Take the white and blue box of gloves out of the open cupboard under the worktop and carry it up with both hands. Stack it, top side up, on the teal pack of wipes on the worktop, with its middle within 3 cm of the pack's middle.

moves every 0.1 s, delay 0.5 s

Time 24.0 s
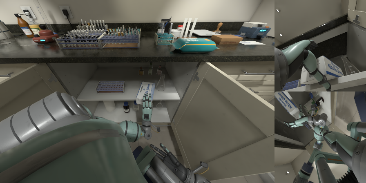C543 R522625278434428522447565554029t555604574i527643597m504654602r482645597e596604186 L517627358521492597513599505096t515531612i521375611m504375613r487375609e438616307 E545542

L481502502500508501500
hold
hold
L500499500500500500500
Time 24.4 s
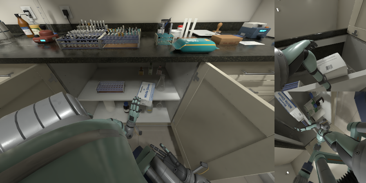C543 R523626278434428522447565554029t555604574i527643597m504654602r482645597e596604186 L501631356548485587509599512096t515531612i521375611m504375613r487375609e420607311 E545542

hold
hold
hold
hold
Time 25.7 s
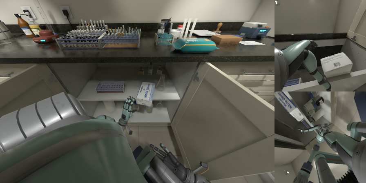C543 R522626278434428522447565554029t555604574i527643597m504654602r482645597e596605187 L493632357559486579509599511096t515531612i521375611m504375613r487375609e415601313 E545542

L510499512t500498502i500505504m500506504r500506504
L508499511t500496502i500507504m500506503r500506503
L505499507t500495502i500508504m500506503r500506503
Lt500495503i500509504m500506503r500506503
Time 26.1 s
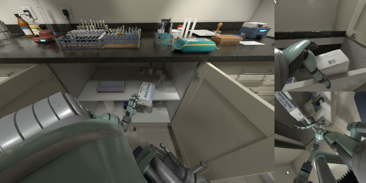C543 R522626278434428522447565554029t555604574i527643597m504654602r482645597e596604187 L500632363559486579509599511096t515526615i521382616m504381618r488381615e419603315 E545542

Lt500496503m500505502r500505502
Lt500497502i500505502m500505501r500505501
Lt500496502i500503501m500505500r500505500
Lt500494503i500504501m500505500r500505500
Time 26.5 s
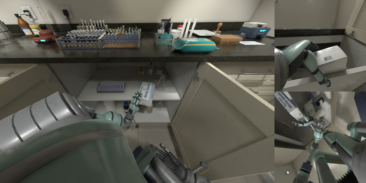C543 R522626278434428522447565554029t555604574i527643597m504654602r482645597e596604186 L504632368559486579509599511096t515523617i521389622m504389623r488388619e424605316 E545542

Li500505500m500505500r500505500
Lt500495502i500505500m500505500r500505500
Lt500495502i500504500m500505500r500505500
Li500504500m500505500r500505500
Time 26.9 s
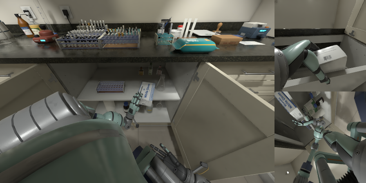C543 R522626278434428522447565554029t555604574i527643597m504654602r482645597e596605186 L505632369559486579509599511096t515518620i521396625m504395625r488395622e424605316 E545542

Lt500496501i500505500m500505500r500505500
Lt500493501m500505500r500505500
Li501504500m500505500r500505500
Lt500495500i501504500m500505500r500505500
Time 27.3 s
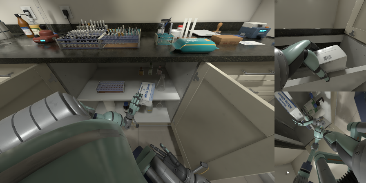C543 R522626278434428522447565554029t555604574i527643597m504654602r482645597e596604186 L505632369559486579509599511095t515512623i521403625m504401625r488402621e424605316 E545542

Lt500496500i500504500m500505500r500505500
Lt500496500i500504500m500505500r500505500
Lt500496500i500505500m500505500r500505500
Lt500496500m499505500r500505500
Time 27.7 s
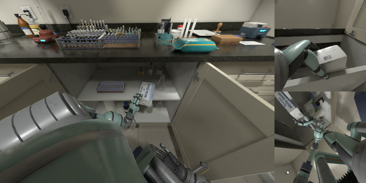C543 R522626278434428522447565554029t555604574i527643597m504654602r482645597e596604186 L505632369559486579509599511085t515507624i520408626m504407625r488407621e424605316 E545542

Lt500496500i500505500m499505500r499500500
Lt500496500i500505500m500499500
Lt500496500i499500500m500499500r500499500
Lt500496500i500499500
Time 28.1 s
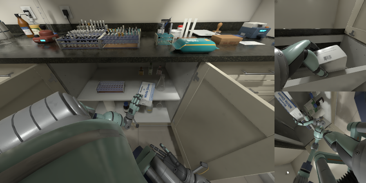C543 R522626278434428522447565554029t555604574i527643597m504654602r482645597e596604186 L505632369559486579509599511073t515501625i521412626m505413625r488413621e424605316 E545542

Lt500495500i500504500m500503500r500501500
Lt500485499i500512499m500507499r500502500
Lt501474498i500518498m500510499r500504500
Lt501472497i499518498r500505500
Lt502470496i499519497m500511498
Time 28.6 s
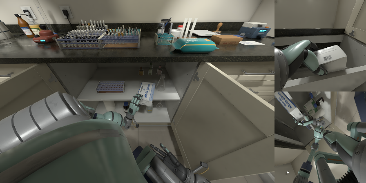C543 R522626278434428522447565554029t555604574i527643597m504654602r482645597e596604186 L505632369559486579509599511065t515495625i521415626m504415625r487414621e424605317 E545542

Lr500504500
Lr501504500
hold
R501499500 L500499497
R509497501501499504500 L506499489500496500500
R519495503501500508500 L512499478500491500500
R525493506501503511500 L515500468501489500500
R527492509501506513500 L514500463501490499500
R525494513500509514500 L510500462500493499500
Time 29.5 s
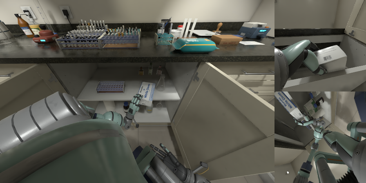C543 R522626278434428522447565554029t555604574i527643597m504654602r482645597e596605187 L505632369559486579508599511060t515493625i521418625m504418625r488417622e424605317 E545542

R522496518499512514500 L506499464500496500500
R517500525499513513500 L502499465
R512504531499513511500e478516519 L499499467
R506508536499511509500e477514530 L498499471500501499500
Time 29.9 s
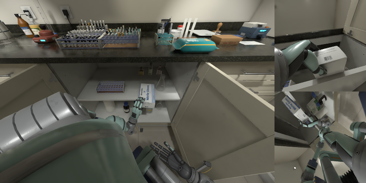C543 R531623280444421523441558556029t555604574i527643597m504654602r482645597e595605187 L509632359549486586507599512059t515493625i520419625m504418625r488417622e425608313 E545542

R502512539499507506500 L497499477500502499500i500517498m501509499r499504499
R498513539 L497499484
R496512537500501501500 L497499489500502500500
R495507532 L498499491500503500500
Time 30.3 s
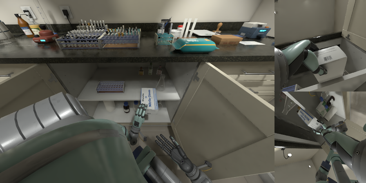C543 R540622288462413530440548564029t555604574i527643597m504654602r482645597e588610187 L511632347545487589506599512059t515493625i521419625m504418625r488417622e426612306 E545542

R495501526500499500500 L498499492
R497491517 L499499494
R498485509 L499499496500501499500
R500488502
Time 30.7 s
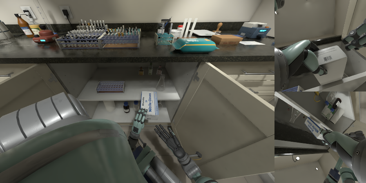C543 R542628306473410534443543570029t555604574i527643597m504654602r482645597e579615200 L510632336546486588506599512059t515494625i521419625m504419625r487418621e424613303 E545542

R500492501501500500500r501499501
Rm500498503
Rm500497503
R498496499m500497504 L500500497500501501500
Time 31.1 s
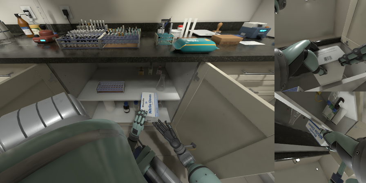C543 R540628316473410534442543570030t555604574i527644597m504654601r482645597e574615212 L510632333548486586507599512059t515493625i521419625m504419625r487418621e423613302 E545542

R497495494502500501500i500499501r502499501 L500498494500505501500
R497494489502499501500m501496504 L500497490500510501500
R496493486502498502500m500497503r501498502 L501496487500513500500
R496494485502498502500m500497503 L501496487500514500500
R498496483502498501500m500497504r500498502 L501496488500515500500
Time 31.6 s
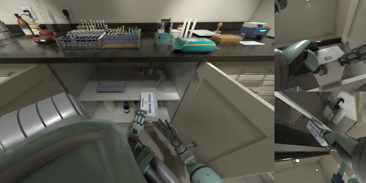C543 R541626316472410535443544569031t555604574i527644596m504655600r481646596e575614212 L509632333549486586508599512060t516493625i521419625m504419625r487418621e423613302 E545542

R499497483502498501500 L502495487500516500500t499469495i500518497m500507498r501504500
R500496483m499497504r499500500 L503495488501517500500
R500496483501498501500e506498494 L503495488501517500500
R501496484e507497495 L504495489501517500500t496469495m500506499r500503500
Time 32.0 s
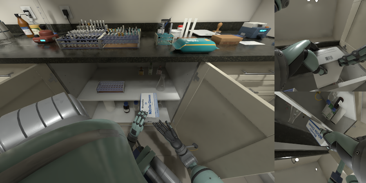C543 R540625313472410533442544569030t555604574i527643597m505654601r483646596e577614208 L510631330558486580508599511059t516493625i521418625m504419625r487419621e421611304 E545542

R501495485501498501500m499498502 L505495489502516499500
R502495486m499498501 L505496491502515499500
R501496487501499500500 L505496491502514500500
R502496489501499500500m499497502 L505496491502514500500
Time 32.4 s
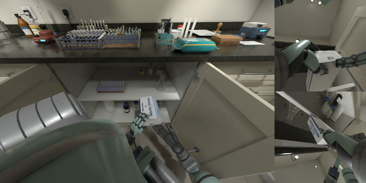C543 R540624306472409532440542568029t555604574i527643597m506653602r483644598e579615203 L512630324575487565511599508059t518494625i520418626m504420625r488422621e418607308 E545542

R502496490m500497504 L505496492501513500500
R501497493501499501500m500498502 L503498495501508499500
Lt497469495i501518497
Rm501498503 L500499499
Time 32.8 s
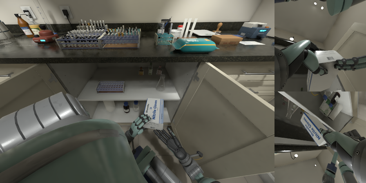C543 R540623300472409531438542566029t555604574i527643597m504653602r482644598e582614198 L514628319588486546513599505059t517494624i520418625m504420625r487422621e418604313 E545542

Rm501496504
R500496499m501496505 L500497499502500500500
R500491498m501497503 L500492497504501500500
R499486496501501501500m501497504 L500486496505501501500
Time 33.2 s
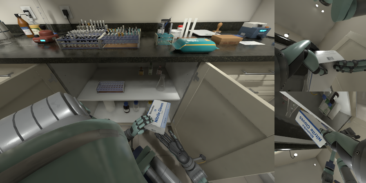C543 R541622296471409531437542566029t555604574i527643597m503653602r482644598e584613194 L516627316594487531513599503060t517494624i520418625m504420625r487422621e418602316 E545542

R499482494m501497503 L501482494506501501500t496469496
R500480493501502500500 L501480492507501501500
R500478492 L502478490507501501500
R500477490m501497504 L502477490507501501500
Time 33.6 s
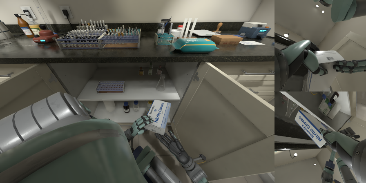C543 R541622296471409530437542565029t555604574i527644597m504653602r482644598e584613194 L516627316594486530513599504060t516494624i521418625m504420625r487422621e418601316 E545542

R501478490501501501500m501496505e509494492 L502478489507501501500
R501480490m501496505 L501480489506501500500
R501481490 L501481490504501500500
R500482490501501501500 L502483490
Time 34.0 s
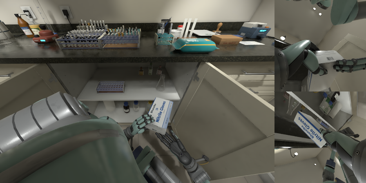C543 R542616294471409531438542566029t555604574i527644596m504653601r482644598e587611190 L517620314595486528511599510060t516494624i521418625m504420625r487422621e416597319 E545542

R500488493i500499501r501500500 L501490493502501499500
hold
Rm500496504
hold
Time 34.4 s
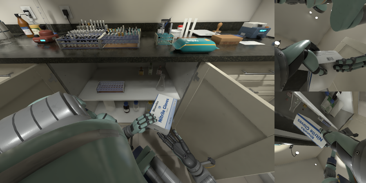C543 R542608291471409531439543567030t555604574i527644596m504654602r482645597e591609184 L518612310595486526509598517060t515494624i521419625m504420625r487422621e413593322 E545542

L499498499
R499495499 L499496499
R499490499e500493506 L499492499e503494501
R500485499i499499501e499486506 L499487499e504488501
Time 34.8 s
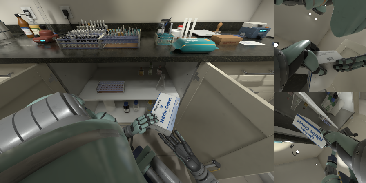C543 R543603288472410532440543567030t555604574i527644596m505654602r482645597e592607180 L519607307596486525510598519060t515494624i521419625m504420625r487422621e412591322 E545542

R500479500e498481506 L499481500e504482501
R499476500m500496505e498480506 L499478499t499468496r500504499e503480501
R499472499i500499502e500478505 L499473499e502477502
R499471499e500478504 L499472499e501477502
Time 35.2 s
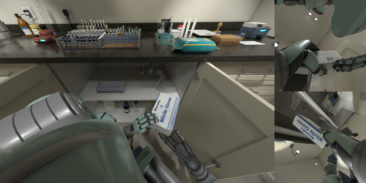C543 R543603288472409532440542568029t555604574i527643597m505653602r482645597e592607180 L519606307596486525510598519060t515494624i521419625m504420625r487422622e412591322 E545542

R499474499m500496505e499480505 L500475499e502479501
R499476500i500500501e499480506 L500478499e503481501
R499477499m500497504e499480506 L499479499e504481501
R499476499m500495505e499480506 L499477499e504480501
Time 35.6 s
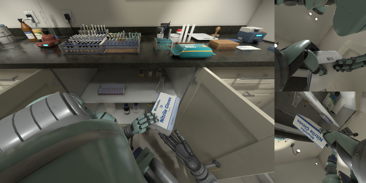C543 R543602288472409532440542568030t555604574i526643597m504654601r482645597e592608180 L519606307596486525510598519060t515494624i521419625m504420625r487422621e412592322 E545542

R498477499m500494506e498481506 L499478499e504481501
R498477500i500499501m500493507e498481506 L500478499e504482501
R499478500i500500499m500497503e498481507 L500480499500500500500t497469496i501518498m501506500e504482500
R499477499e499480507 L500479499e504481500
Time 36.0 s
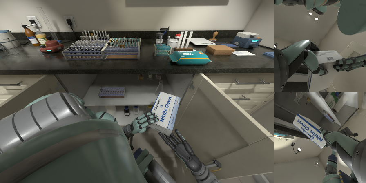C543 R543601288472409532440543568030t555604574i527644597m504654602r483645597e593608180 L519605307596486525510598519060t515494624i521418625m504420625r487422621e411591323 E545542

R499476499i501501498e499480506 L499478498e504481501
R499475499e499480506 L499477498e504481501
R499476500i501501498m500498502e499480507 L499478499e504481501
R499477500i500501497e498480507 L499479499e504481501
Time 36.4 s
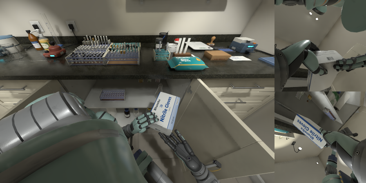C543 R543601288472410532440543568028t555604574i526642599m504652603r483645597e593608180 L518605307596486525510598519060t516494624i521418625m504420625r487422621e411591323 E545542

R499477499i501501497e498480507 L499479499e504481501
R499477499i501501497e498480507 L500478499e504481501
R499476499i501501496e499480507 L500478499e504481501
R499477499i501502496e499480507 L499478499e504481501
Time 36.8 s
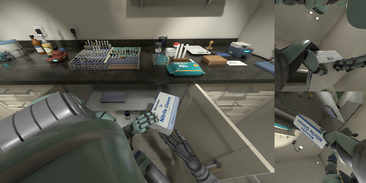C543 R543601287472410532440543567028t555604574i527642599m504653603r483645597e593608180 L518605307596486525509598518060t516493625i521418626m504419626r487421621e411591323 E545542

R498478499i500502496e499480507 L499479499e504481501
R499481499i500501498e498481508 L499482499e506483500
R499486499i499499502r499500500e497485508 L499487499e506488500
R499491499e498492508 L499492498e505494500
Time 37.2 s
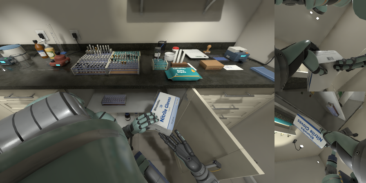C543 R543602287472409532440542568029t555604574i527643598m504653602r483645597e592608179 L518606307596486525509598518060t516493625i521418626m504419626r487421621e411591322 E545542

hold
Rr500500501
Rm501497504
Ri500499501
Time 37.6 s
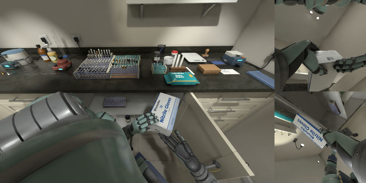C543 R542603287472409532440542568030t555604574i527645594m504654601r483645597e592608180 L518607307596486525509598518060t516494625i521418626m504420626r487421621e411592322 E545542

hold
R498491500m501497503r501497503 L499493500
R498479501i500499502m501496504 L498480500
R497465502501499500500m501497503 L497467501
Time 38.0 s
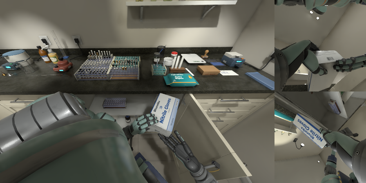C543 R542603287472409532440542568030t555604574i527644596m504654601r482646597e592607180 L518607306596486525509598518060t515494625i521418626m504420626r487421621e411591322 E545542

R497455503r501501498 L496458502501499500500
R497451505501498501500i501500500m500497503e514488511 L496453504
R498449509501498501500i500499500e515487517 L497451506
R501450514501498501500e515486522 L500453511502499499500
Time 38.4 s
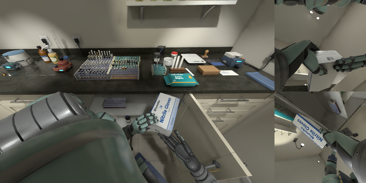C543 R542603287472409532440542567030t555604574i527644596m504654602r482645598e592607180 L518607307596486525509598518060t515494625i521418626m504420626r487421621e411591322 E545542

R506453519501498501500i500499501r500500501 L504456517
R511457523502497501500i500499502 L509459521501498499500
R517460526501497501500m500496505 L515462523501497499500
R522464528501497501500r500499501 L520466524501497499500
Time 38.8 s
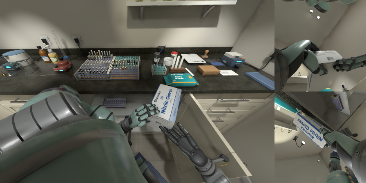C543 R542584290471410531438543566030t555604574i527644596m505654601r483645597e596603180 L517588309596487526508598518060t516494625i521418626m504420626r487421621e406581326 E545542

R527470529501497501500i500499501m499495506r500499501 L525473526501496499500
R531479530501497501500i500498502e512474533 L529481526501495499500
R535487531501497501500r499500500 L532489527501495499500
R537494530501497501500r500499500 L534496526502494500500
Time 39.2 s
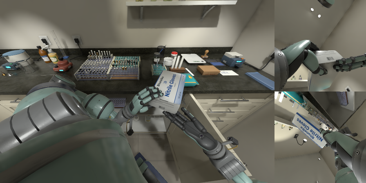C543 R545566298470409529436542564030t555604574i527644596m505654601r483646597e603597188 L520570317595487528508598518060t516494625i521418626m504419626r487421621e404569331 E545542

R538499528501497501500 L536502524501492500500
R539503526501497501500 L537506521501491500500
R538508523500497501500m499495506e494489534 L536510517501490500500
R536512519500498501500i499498502e491492535 L535514514501490500500
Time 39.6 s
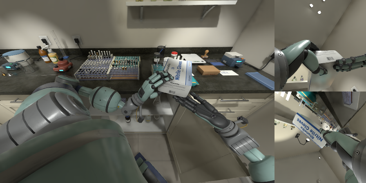C543 R558556311468410528433543561030t555604574i527644596m505654601r482645597e609587199 L532561328593486534508598518060t516493625i521418626m504419626r487421621e409570334 E545542

R533513515501498501500e487495535 L533516510501489500500t495469495m500507498
R529513511501498501500m500494505 L530516506502489500500
R524511507500498501500m500494506 L525514502502489500500
R519508503500498501500m500495505 L520511499501490500500
